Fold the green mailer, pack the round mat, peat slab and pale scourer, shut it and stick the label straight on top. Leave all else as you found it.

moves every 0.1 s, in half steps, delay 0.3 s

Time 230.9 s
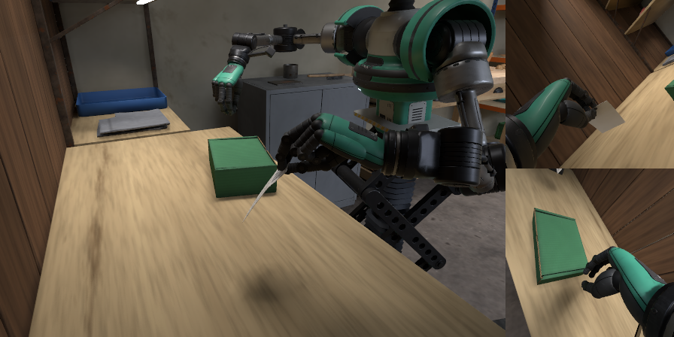C523 R485563501498600498452497412012t515533625i523560625m506560625r490540566l479539559e535515600 L513550364426563523560578482000t515460623i523450625m504450624r490457555l478458550e618569402

L474504608501538502500e462496499
L474506608501538502500t500484494
R503500500 L474506608501538502500
L474508608500538500500
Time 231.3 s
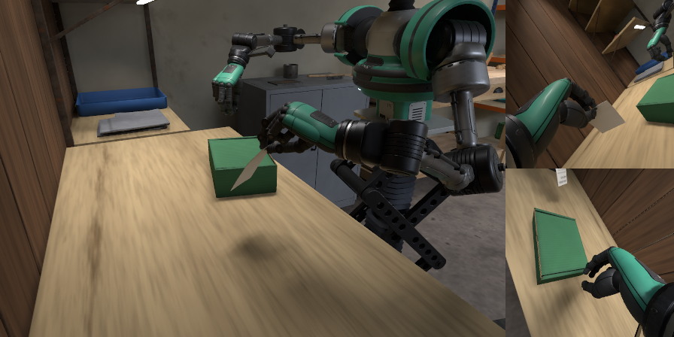C523 R485563501498600498452497412012t515533625i523560625m506560625r490540566l479539559e535515600 L507550390435562544552578465000t515460623i523450625m504450624r490457555l478458550e613570403

L474506608500536500500
L473506609500536500500
L473506609501536502500
L471506607501538502500
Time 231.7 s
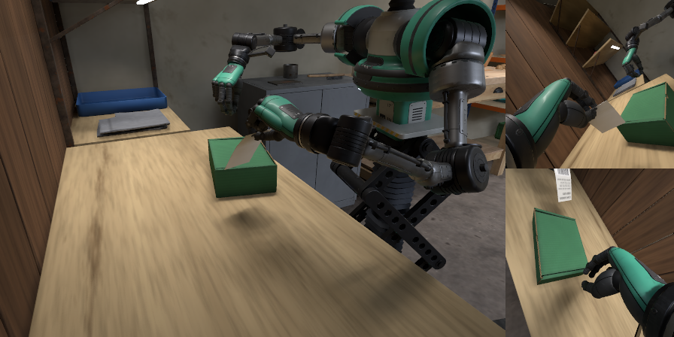C523 R485563501498600498452497412012t515533625i523560625m506560625r490540566l479539559e535515600 L501552412449562560541579453000t515460623i523450625m504450625r490457555l478458550e606570404

L473506609501536502500
L473506609500536500500
L473506609500536500500
L473504603500534500500
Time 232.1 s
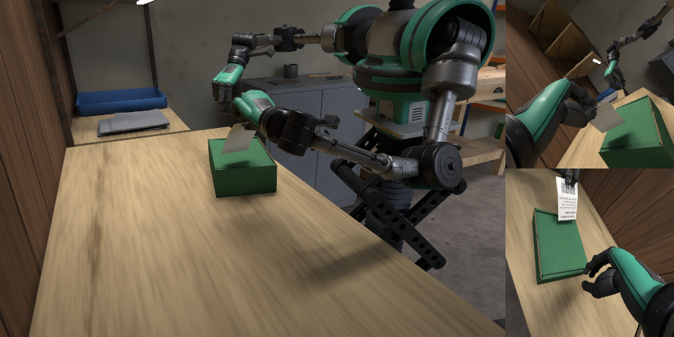C523 R485563501498600498452497412012t515533625i523560625m506560625r490540566l479539559e535515600 L496553434466561571527579445000t515460623i523450625m504450625r490457555l478458550e594570408

L484504568501522502500
L496502528t499484493
hold
hold
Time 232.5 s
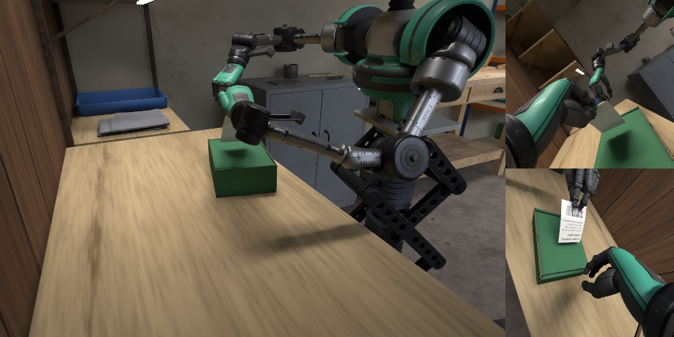C523 R485563501498600498452497412012t515533625i523560625m506560625r490540566l479539559e535515600 L491554456484561577513579440000t515460623i523450625m504450625r490457555l478458550e580567415

hold
hold
L503500500
L504500499
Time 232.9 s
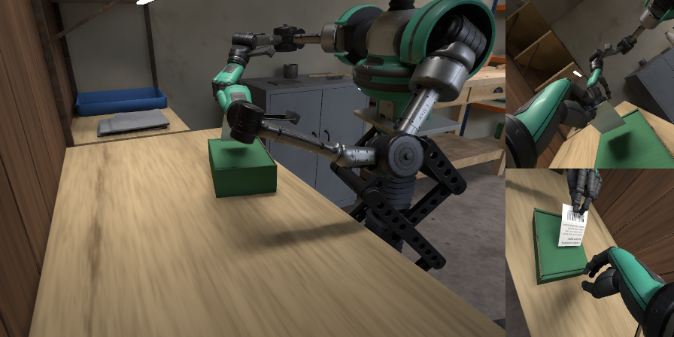C523 R485563501498600498452497412012t515533625i523560625m506560625r490540566l479539559e535515600 L490554457484561578512579440000t514460623i523450625m504450625r490457555l478458550e578567417

L506500498
hold
L506500501
hold
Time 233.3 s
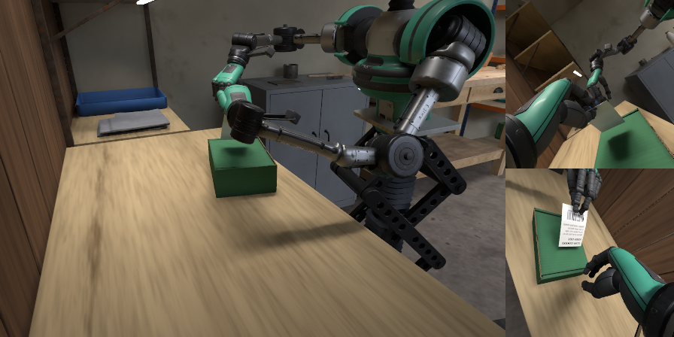C523 R485563502498600498452497412012t515533625i523560625m506560625r490540566l479539559e535515600 L490554457484561578512579440000t514460623i523450625m504450625r490457555l478458550e578567417

hold
R506502485500486500500 L507500502499506496500
R511504471500470500500 L510504503501512492500
R512506460500462500500 L510532497505510494500
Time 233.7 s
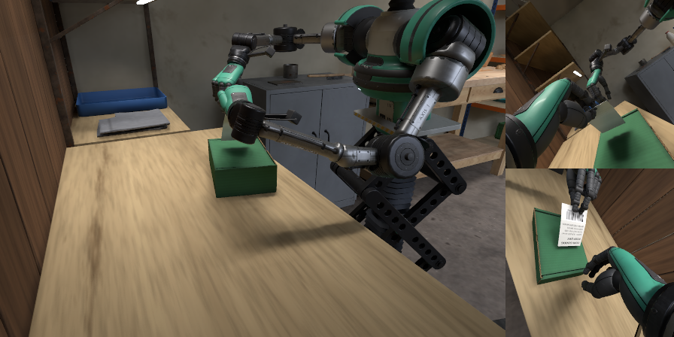C523 R485563501499600498452497412012t515533625i523560625m506560625r490540566l479539559e535515600 L491554457484561578512579440000t514460623i523450625m504450625r490457555l478458550e578567417

R512506460500462500500 L507566490512504499500
R512506460500462500500 L506584485517500502500
R514504462501462502500 L507576482520500503500
R515506463500462500500e474508449 L508564484517498502500
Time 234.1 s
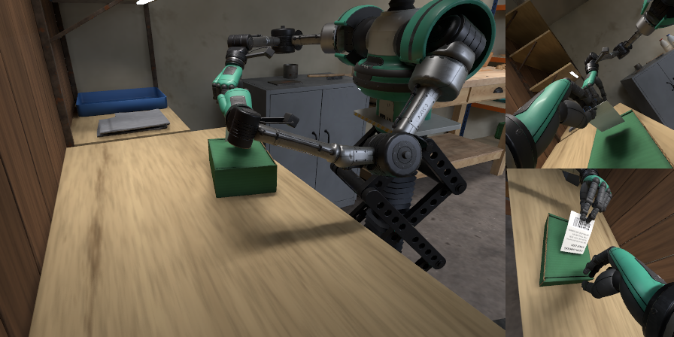C523 R487563496499600497470497405012t515533625i523560625m506560625r490540566l479539559e533516596 L492558457491560580511580441000t514460623i523450625m504450625r490457555l478458550e577566417

R515506463500462500500 L506552485514498502500
R514512459500464500500 L506532491508500501500
R514522456501470502500
R514542449501478502500
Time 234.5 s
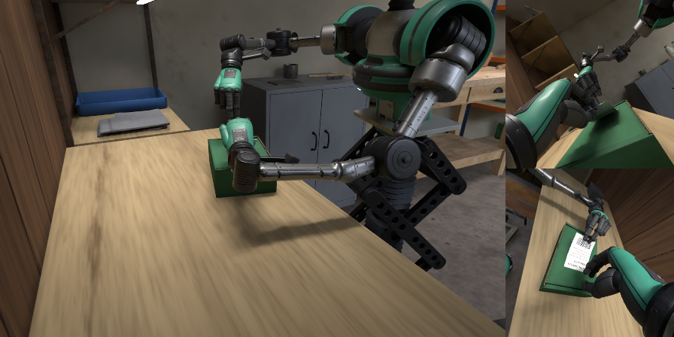C523 R489564488500600498496498400012t515533625i523560625m506560625r490540566l479539559e529518589 L493572454489549586511587452000t514460623i523450625m504450625r490457555l478458550e579569420

R514556446500488500500 L504498502t498485494
R511558461
R506546485
R503534500
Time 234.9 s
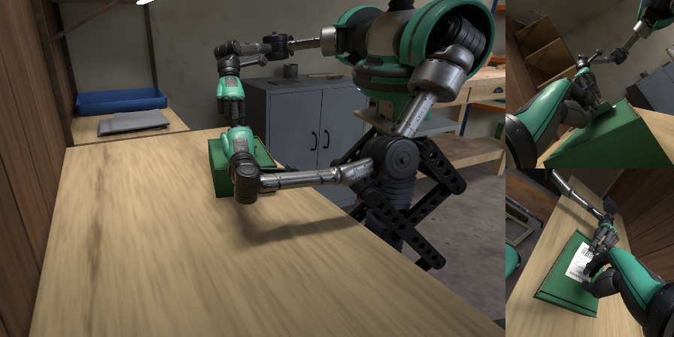C523 R491570479500600498515498401012t515533625i523560625m506560625r490540566l479539559e525521579 L493575453490547588510588454000t514460623i523450625m504450625r490457555l478458550e578570421

R504526502
R503524500
R503524500e499508486
hold
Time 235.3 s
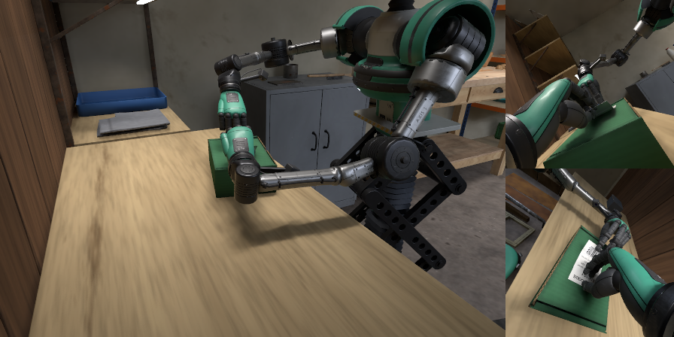C523 R491578475501600498516498401012t515533625i523560625m506560625r490540566l479539559e524526574 L493575453490547588510588454000t514460623i523450625m504450625r490457555l478458550e578570421

R503524500
hold
hold
hold
